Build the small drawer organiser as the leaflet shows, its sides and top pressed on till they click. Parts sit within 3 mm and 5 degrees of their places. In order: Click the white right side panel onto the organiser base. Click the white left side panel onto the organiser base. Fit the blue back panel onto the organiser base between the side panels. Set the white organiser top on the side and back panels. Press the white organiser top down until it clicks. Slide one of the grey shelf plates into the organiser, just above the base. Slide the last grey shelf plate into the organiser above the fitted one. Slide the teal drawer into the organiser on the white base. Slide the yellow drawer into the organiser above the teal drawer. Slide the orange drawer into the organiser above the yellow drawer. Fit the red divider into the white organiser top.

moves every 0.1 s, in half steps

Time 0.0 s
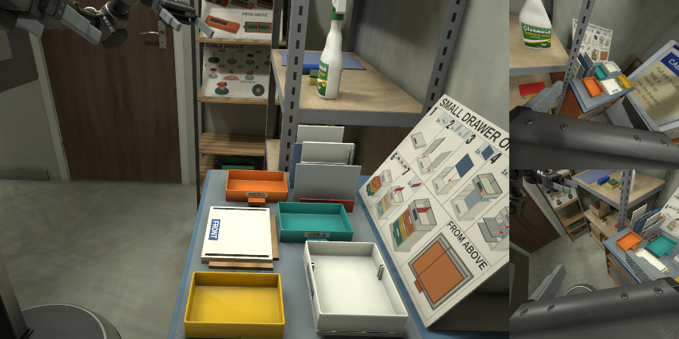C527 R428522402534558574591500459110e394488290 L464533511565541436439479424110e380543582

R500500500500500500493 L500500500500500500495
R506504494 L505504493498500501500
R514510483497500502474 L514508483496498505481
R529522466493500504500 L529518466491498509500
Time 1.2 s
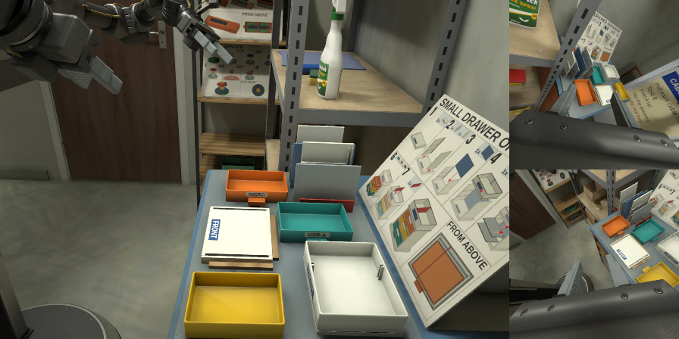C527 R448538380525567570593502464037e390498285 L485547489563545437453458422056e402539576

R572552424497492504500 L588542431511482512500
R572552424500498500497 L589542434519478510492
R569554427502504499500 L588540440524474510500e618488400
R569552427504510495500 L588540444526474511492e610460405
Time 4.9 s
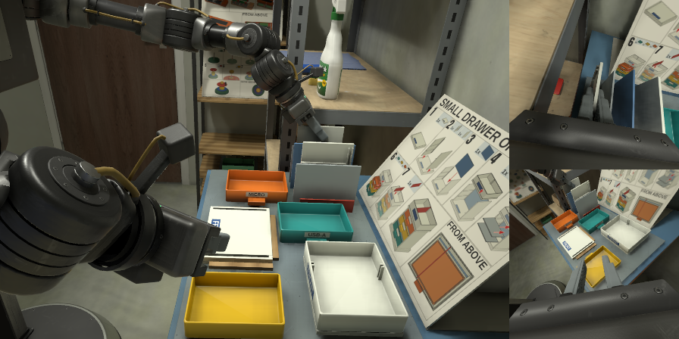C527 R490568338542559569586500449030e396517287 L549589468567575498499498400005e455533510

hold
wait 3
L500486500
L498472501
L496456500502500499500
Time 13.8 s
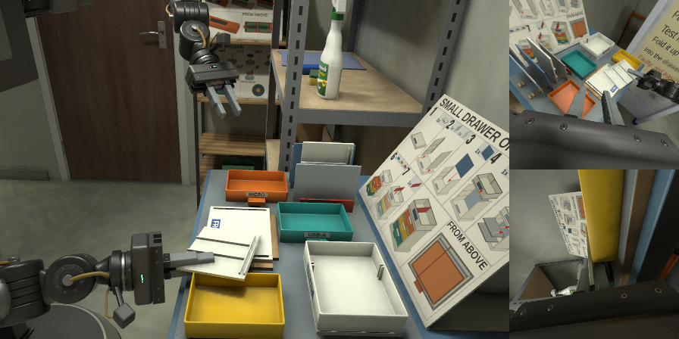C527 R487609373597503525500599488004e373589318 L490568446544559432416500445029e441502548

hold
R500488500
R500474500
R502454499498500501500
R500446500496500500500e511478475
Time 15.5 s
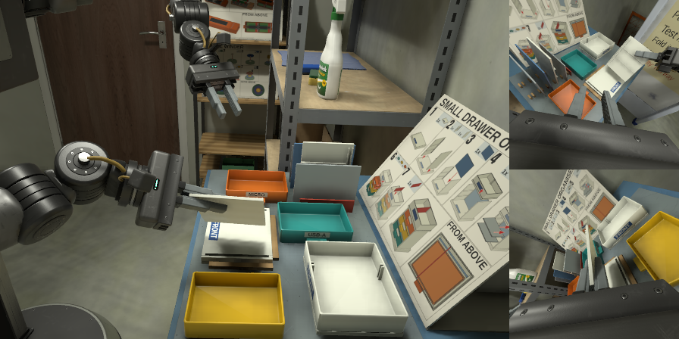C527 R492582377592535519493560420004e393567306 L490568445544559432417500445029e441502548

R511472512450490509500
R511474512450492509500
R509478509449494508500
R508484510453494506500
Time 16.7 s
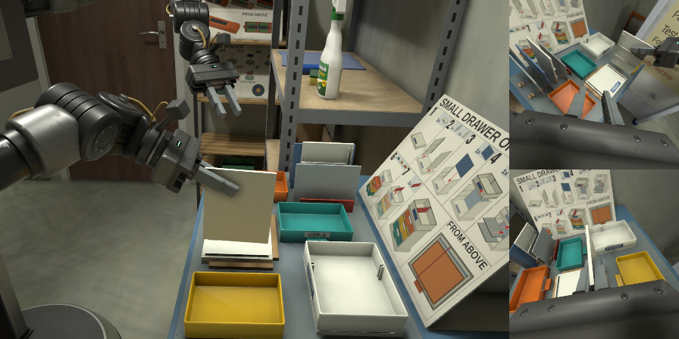C527 R496578381587549499498500400004e412555317 L490568445544559432416500445029e441502548

hold
hold
R498514501500498500500
R498528501
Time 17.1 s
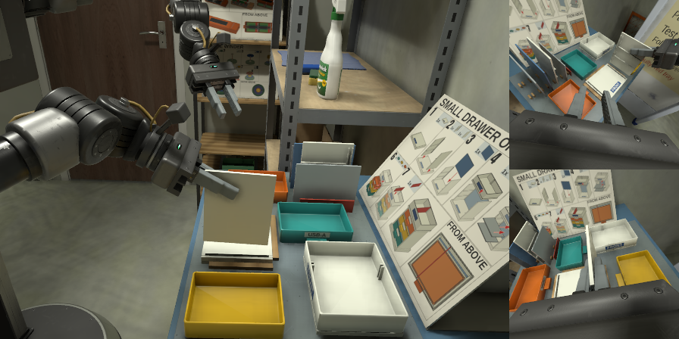C527 R496580381587550500499500400004e412555316 L490568446544559432416500445029e441502548

R499534498497498499500
R499532498
R499524498
R498514501
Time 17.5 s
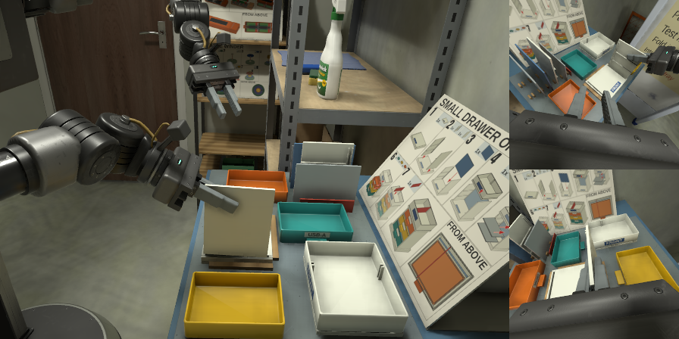C527 R496586381587549500500499400004e412552314 L490568445544559432416500445029e441502548

R498508501
hold
R499508503
R501508506
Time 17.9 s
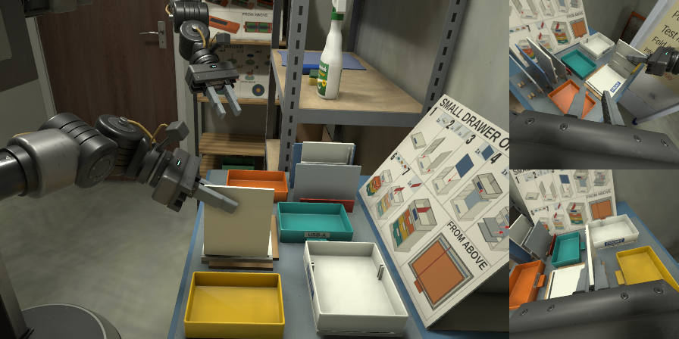C527 R496586381588548499499499400004e413551314 L490568445544559432416500445029e441502548

R503508505
R505508504
R506504499
R505504497501500497500
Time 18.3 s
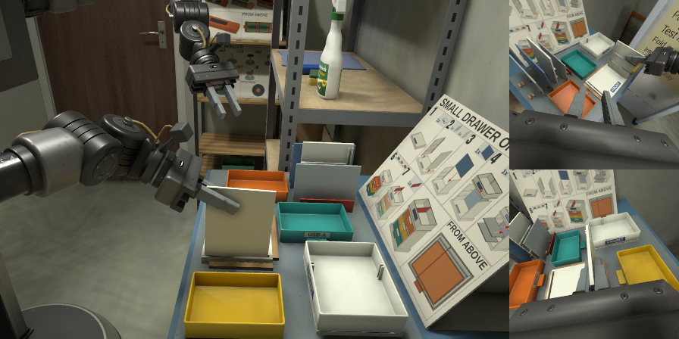C527 R496587382587550500500499400004e413552315 L490568446544559432416500445029e441502548

R502506499501500493500
R499508498500500491500
R499514498
R499518498500500496500
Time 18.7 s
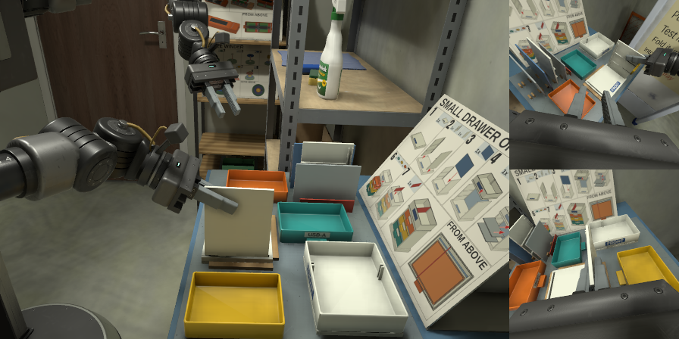C527 R496587382588547500500500400004e413549313 L490568446544559432416500445029e441502548

R501520497
hold
hold
hold
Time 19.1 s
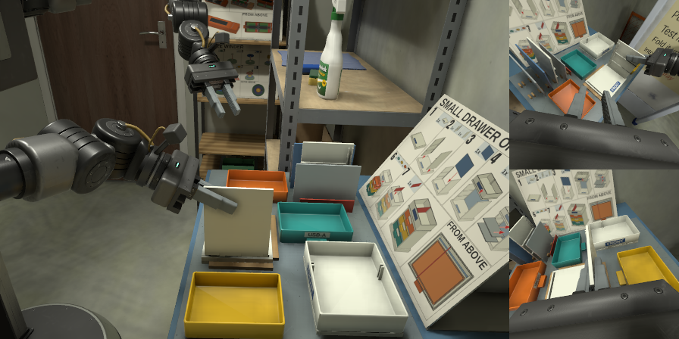C527 R496587382589546500500500400004e413549313 L490568446544559432416500445029e441502548

R502514499
R502506499
R503500501
R503494501499500503500
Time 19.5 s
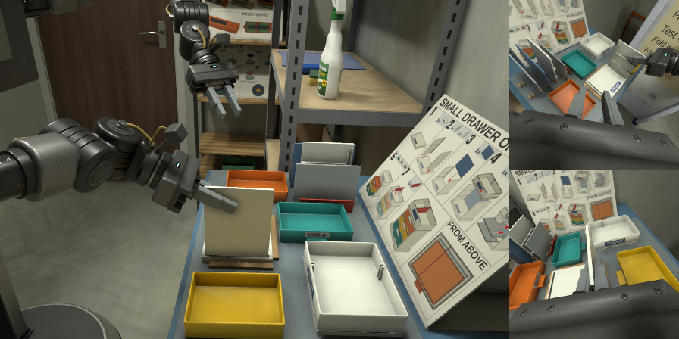C527 R496587382588547500500500400004e413549313 L490568446544559432416500445029e441502548

R499492503499500503500
R499492503500500504500
hold
R498498501
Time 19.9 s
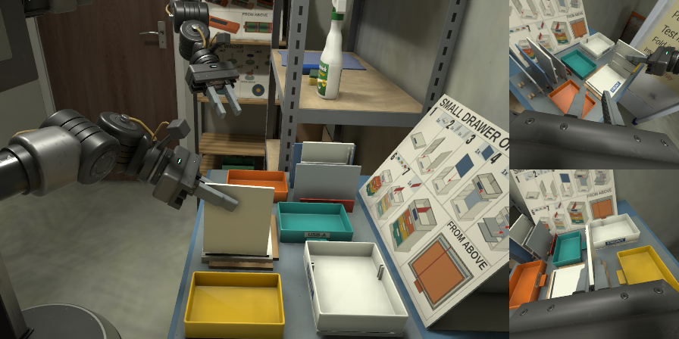C527 R496586382587549500500500400004e412552314 L490568446544559432416500445029e441502548

hold
hold
hold
R501496497
R501494497502500499500
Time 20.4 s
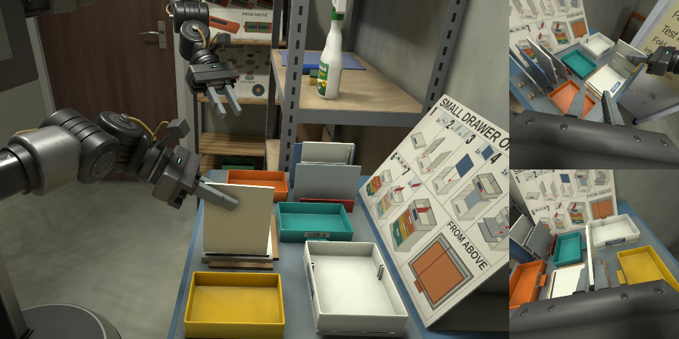C527 R496585382587549500500500400004e412552314 L490568446544559432416500445029e441502548

R502498499
R500506500
R500506500
R500504500
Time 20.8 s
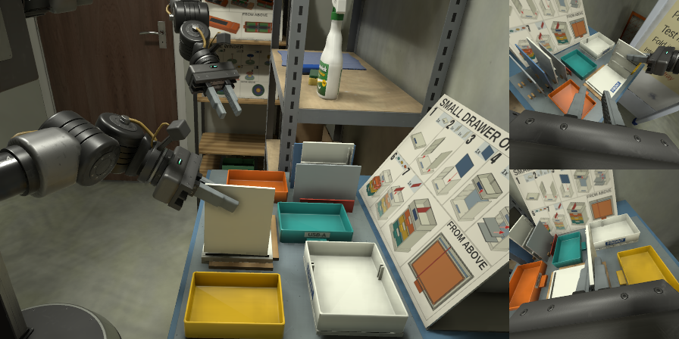C527 R496586382587549500500500400004e412552314 L490568445544559432416500445029e441502548

R501502497
R499502494
R501502493
R503502498
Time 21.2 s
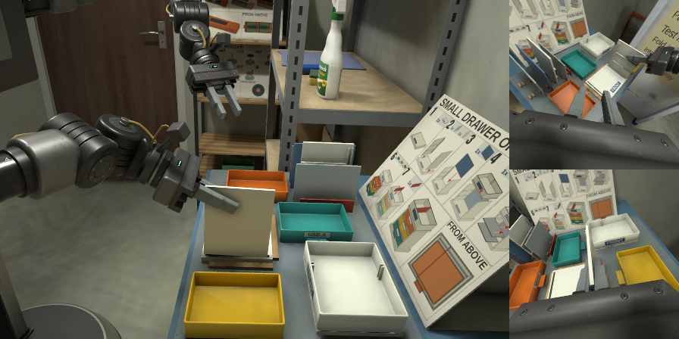C527 R496586381587549500500501400004e412551313 L490568446544559432416500445029e441502548

R505502502
R505502504499500498500
R500502504500500496500
R497504502501500493500
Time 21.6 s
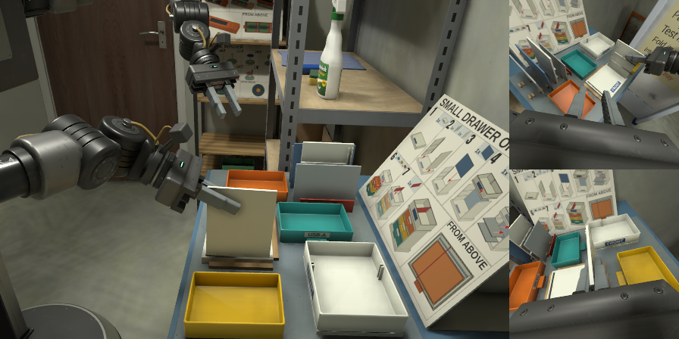C527 R497587382588548500500500400004e413551314 L490568446544559432416500445029e441502548

R497506499
R496508497
R499506498501500497500
hold
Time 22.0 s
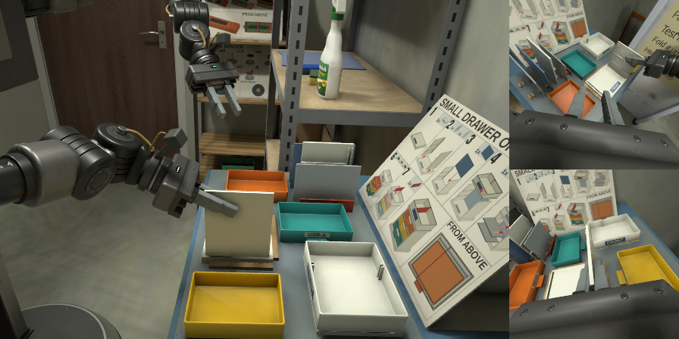C527 R496588381589545500500500400004e413548313 L490568445544559432416500445029e441502548

hold
hold
R500500500
R500506500
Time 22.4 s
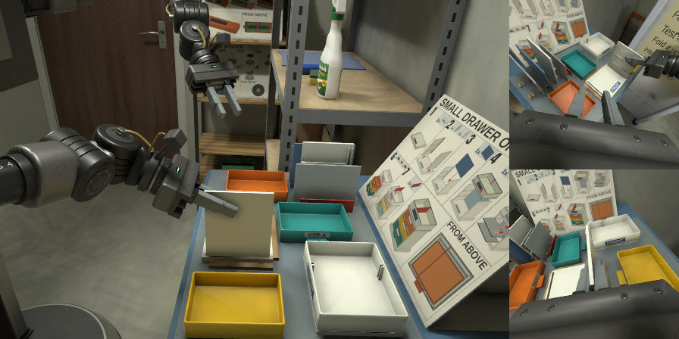C527 R496588381589545500500501400004e413548313 L490568445544559432416500445029e441502548

R503508501
R503510501
R503514501
R504516500
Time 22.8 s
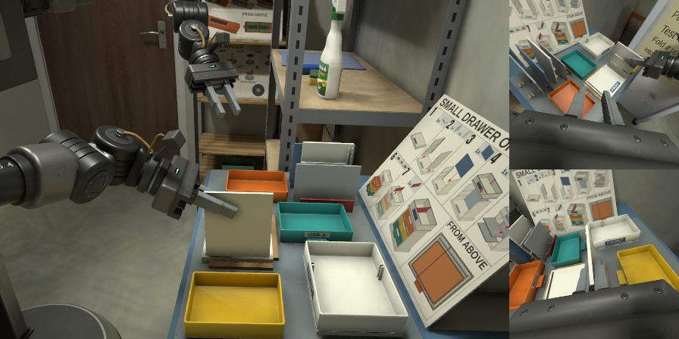C527 R496589381590544500500500400004e414547313 L490568446544559432416500445029e441502548

R504518500
hold
hold
hold
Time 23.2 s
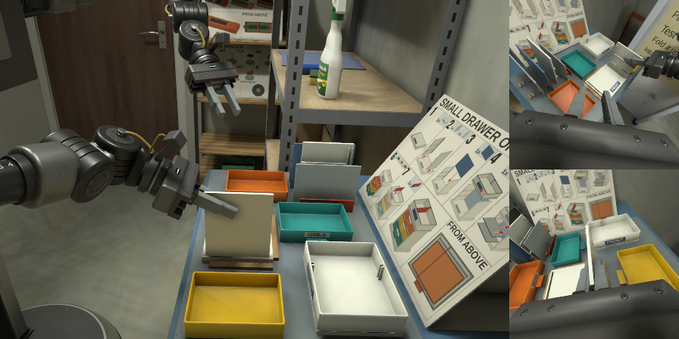C527 R496589381589545500500500400004e414548313 L490568446544559432416500445029e441502548

R502508499
R500502500500500500516
R500500500
hold
